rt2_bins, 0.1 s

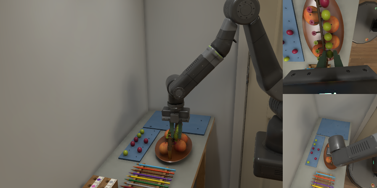R 487 110 102, 0 0 -100, -99 -11 0, 20. Camera 183 1209 703, 36 -87 -34, -93 -37 -5

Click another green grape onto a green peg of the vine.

0 128 128 125 128 128 128 254
